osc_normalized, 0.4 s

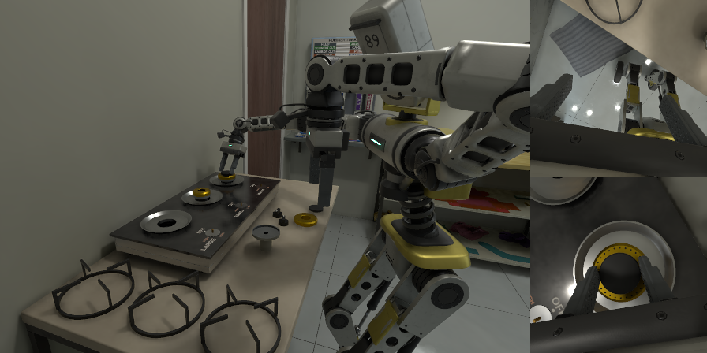R 588 -419 133, 28 38 -88, 81 -59 0, 50. L 308 260 316, 0 0 -100, 0 -100 0, 110. Base. Camera 407 796 517, 1 -95 -32, -100 -2 2

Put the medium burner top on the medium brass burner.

[0.000, 0.000, -0.006, 0.000, 0.000, 0.000, -0.20, 0.000, 0.000, 0.000, 0.000, 0.000, 0.000, -1.00, 0.000, 0.000, 0.000]
